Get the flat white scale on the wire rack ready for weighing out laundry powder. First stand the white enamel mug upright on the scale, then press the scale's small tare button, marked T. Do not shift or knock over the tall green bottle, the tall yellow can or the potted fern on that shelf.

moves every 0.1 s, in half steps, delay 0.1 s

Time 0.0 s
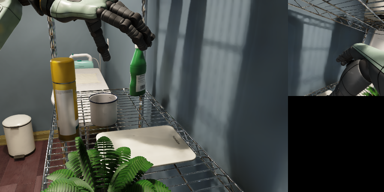C520 R489515382557580517574458448115t519487648i527625649m505626650r484626645e392544337

hold
R494512513494496502500t500503501i500496501m500496500r500496500
R486530531485488506500t500505501i500495501m500495500r500495500
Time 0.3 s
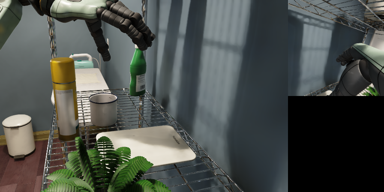C520 R489516382557580517574458448115t519487648i527625649m505626650r484626645e392544337

R482544546475484508500t500502501i500499500m500499500
R480548553472480511500t500509502i500496501m500497500
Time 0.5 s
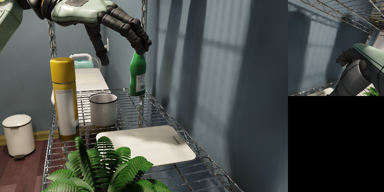C520 R487520386554583514578457455111t520491649i527621650m505622650r484622645e391544338

R479546556473480513500t500501500i500499500m500499500
R482540552474480515500i500499500
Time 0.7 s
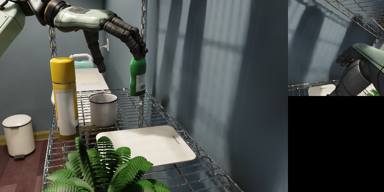C520 R485525392549587508583456466107t519494649i527620650m505621650r484621645e389544339

R483536550475480518500t500497499
R482534548478480520500
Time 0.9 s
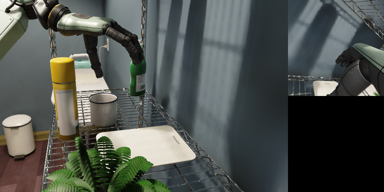C520 R483530397544590503588458477108t520493649i527620650m505621650r484621645e389543341

R481534544478480520500t500499500
R479534540478482521500
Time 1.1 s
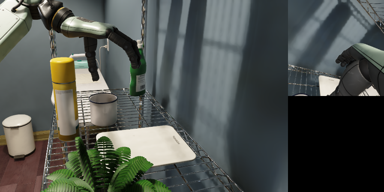C520 R480534402537593497592463487109t520492649i527620650m505621650r484621645e389540344

R475534536479482523500
R475532534482482524500
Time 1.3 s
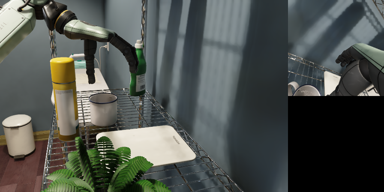C520 R478538406529595491595470497109t520492649i527620650m505621650r484621645e389536346

R474528532482482526500
R475524529482482526500
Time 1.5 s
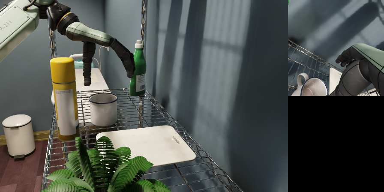C520 R474542410521597486598480505109t520492649i527620650m505621650r484621645e390533348

R476520527484484524500
R479514523485486521500
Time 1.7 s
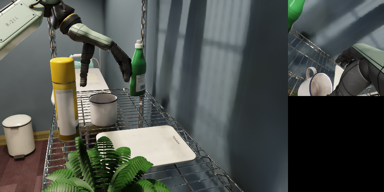C520 R471545413512597480599490513109t520492649i527620650m505621650r484621645e391529351

R484508515491490514500
R494502507498496507500
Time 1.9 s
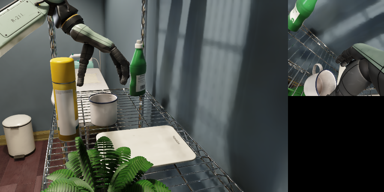C520 R469546415506597475598498518109t520492649i527620650m505621650r484621645e392524353

hold
R501498497
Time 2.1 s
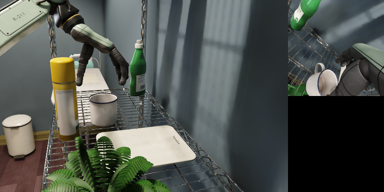C520 R468546415505597474598500519109t520492649i527620650m505621650r484621645e392522354

hold
R505520496
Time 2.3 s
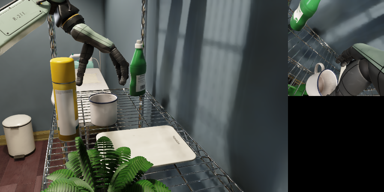C520 R468546415505597475598500519109t520492649i527620650m505621650r484621645e392522354

R509550490
R513568484t500504500i500496500m500496500r500496500
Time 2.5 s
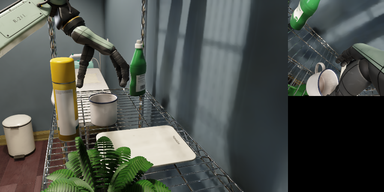C520 R469549415505597475598500519109t520492649i527620650m505621650r484621645e392523353

R512566482t500505500i500495500m500495500r500495500
R507556484i500496500m500495500r500495500
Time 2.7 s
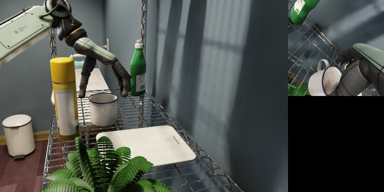C520 R471557413505597475598500519104t520494649i527617650m505619650r484619645e392527351

R502544488t500504500i500496500m500495500r500495500
R500524494t500504500i500496500m500495500r500495500
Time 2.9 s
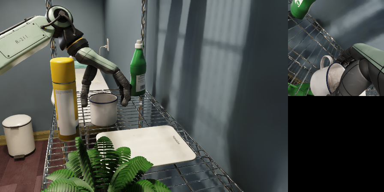C520 R471563411505597475598500519099t520497649i527615650m505616650r484616645e392531349

R499510498t500505500i500496500m500495500r500495500
Rt500504500i500496500m500495500r500495500
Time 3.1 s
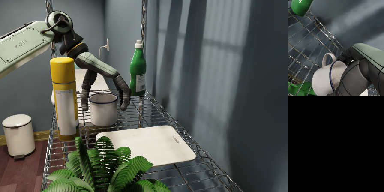C520 R471565411505597475598500519093t520500649i527612650m505612650r484613645e392532348

Rt500504500i500496500m500495500r500495500
Rt500504500i500496500m500495500r500495500
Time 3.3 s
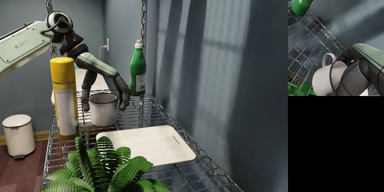C520 R471565411505597475598500519088t520502649i527609650m505609650r484609645e392532348

Rt500504500i500496500m500495500r500495500
Rt500498500i500496500m500495500r500495500
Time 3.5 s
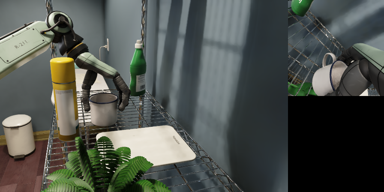C520 R471565411505597475598500519083t520504649i527607650m505606650r484606645e392532348

Ri500496500m500495500r500495500
Ri500496500m500495500r500495500
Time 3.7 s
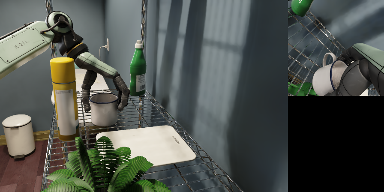C520 R471565411505597475598500519080t520504649i527604650m505603650r484603645e392532348

Ri500496500m500495500r500495500
Ri500495500m500495500r500495500
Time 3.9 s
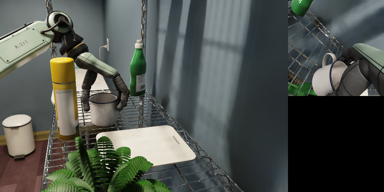C520 R471565411505597475598500519080t520502649i527602650m505600650r484600645e392532348

Rm499500500r500495500
Rt500502500i501500500m499500500r500497500
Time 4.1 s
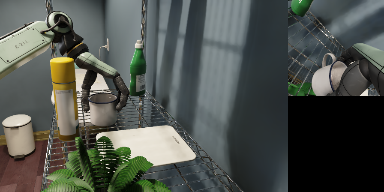C520 R471565411505597475598500519078t520501649i527600650m505598650r484597645e392532348

Rt500512501i500496500m500498500
Rt500521500i500491499m501494499
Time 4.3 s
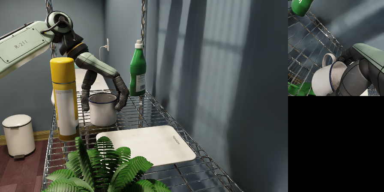C520 R471565411505597475598500519078t520502649i527600650m505599650r484595645e392532348

Rt501524500i499487499m501493499
Rm500492498
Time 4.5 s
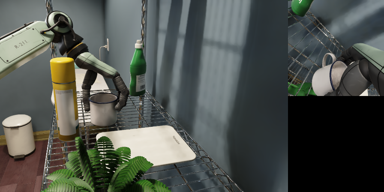C520 R471565411505597475598500519075t520506649i527600650m505599650r484595645e392532348

Rt501523499i499485499m500490498r500498500
hold
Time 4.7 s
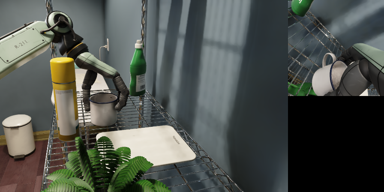C520 R471565411505597475598500519074t520506649i527600650m505599650r484595645e392532348

hold
R506466493500496500500
R513432484500490500500
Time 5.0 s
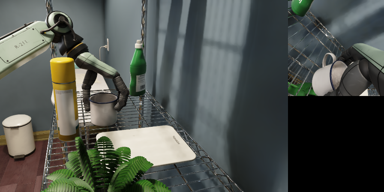C520 R471565411505597475598500519074t520506649i527600650m505599650r484593645e392532348

R530418467500480500500
R542424447498472501500
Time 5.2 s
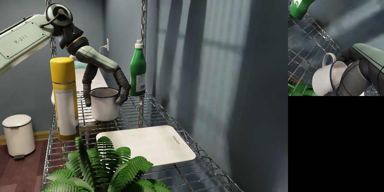C520 R473558409506597475597500523074t520506649i527600650m505599650r484593645e393532347

R550440437500466500500
R554456436500464500500
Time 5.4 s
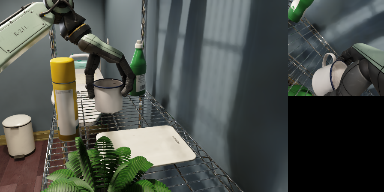C520 R477550404509597475594500533074t520506649i527600650m505599650r484593645e397532344

R554472436500462500500
R554480436500462500500
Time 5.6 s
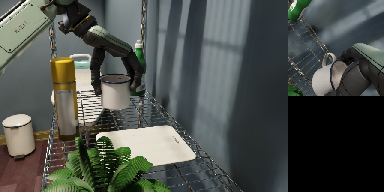C520 R484545397512597477589500546074t520506649i527600650m505599650r484593645e401533339

R553492434500462500500
R553502434500462500500
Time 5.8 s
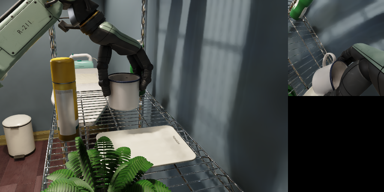C520 R490543390516596479581500559074t520506649i527600650m505599650r484593645e406534333

R553524434501464502500
R549546440501466502500
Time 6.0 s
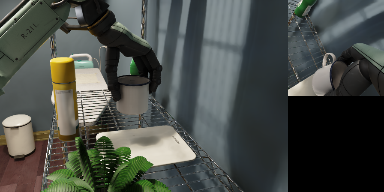C520 R496543383519596481571500570074t520506649i527600650m505599650r484593645e410535327

R538560455500476500500
R522556474500486500500
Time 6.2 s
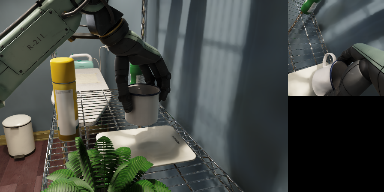C520 R502548376520597484561500579074t520506649i527600650m505599650r484593645e413537321

R508532488
R501510497500498500500
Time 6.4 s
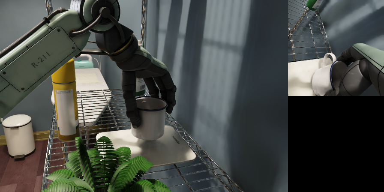C520 R505554373521597485557500582074t520506649i527600650m505599650r484593645e413539317

hold
hold
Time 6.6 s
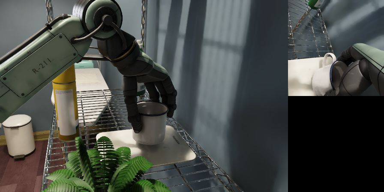C520 R505556373521597485556500583074t520506649i527600650m505599650r484593645e413539316

hold
hold
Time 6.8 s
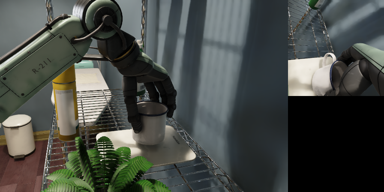C520 R505556373521597485556500583074t520506649i527600650m505599650r484593645e413539317

R498514501
R497526499
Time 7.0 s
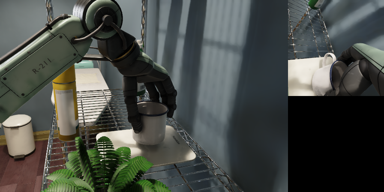C520 R505556373521597485556500583074t520506649i527600650m505599650r484593645e413539317

R499524498
R500512500
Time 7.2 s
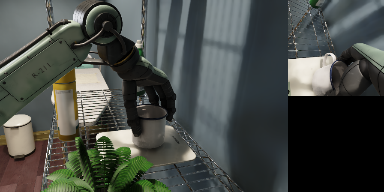C520 R505559373521597485556501583074t520506649i527600650m505599650r484593645e412541316

R500506500
hold
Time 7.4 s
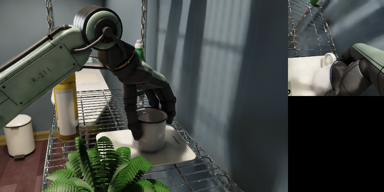C520 R505561373521597485556500583074t520506649i527600650m505599650r484593645e412541316

hold
Rt500511500i500492500m500495500
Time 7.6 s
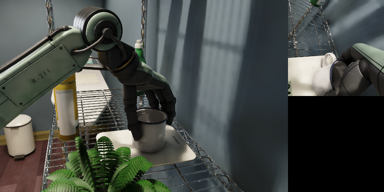C520 R505561373521597485556500583074t520506649i527600650m505599650r484593645e412541316

Rt500499500i500499500m500499500
R500498500i500501500m500501500r500501500
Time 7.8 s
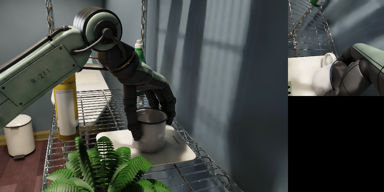C520 R505561373521597485556500583074t520506649i527600650m505599650r484593645e412541316

hold
Rt500501500i500501500m500501500r500502500
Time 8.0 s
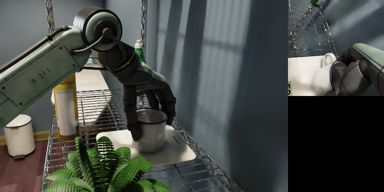C520 R505561373521597485556500583077t520503649i527601650m504599650r484593645e412541316

Rt500499500i500501500m500501500r500502500
Rt500496500i500506500m500506500r500506500
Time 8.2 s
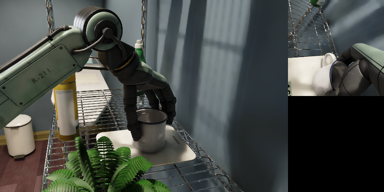C520 R505561373521597485556500583078t520504649i527602650m504600650r484594645e412541316

Rt500491500i500512500m500512500r500512500
Rt499489500i500513500m501515500r500517500
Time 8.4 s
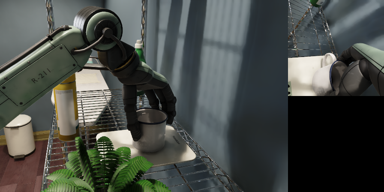C520 R505561373521597485556500583081t520502649i527604650m504602650r484596645e412541316

R498498501t499491500i500510500m501513500r500519500
R493482503499500498500t500497500
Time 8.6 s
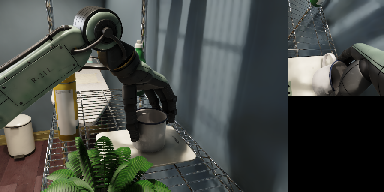C520 R505560373521597485556500583099t520494649i527613650m505612650r484606646e412541316

R484462504499500496500i500502500
R470442501498498490500t500502500
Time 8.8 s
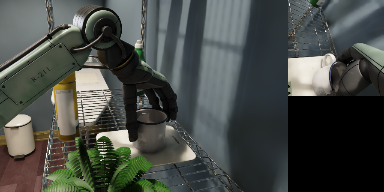C520 R505559373522596485556500583108t519491649i527618650m505618650r484618646e412541316

R455434494495494483500t500502500
R440454479491494478500
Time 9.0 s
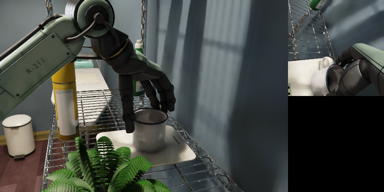C520 R502553373525596485555499583107t520492649i527618650m505619650r484619646e411542317

R432478464488494475500
R430504452487494473500
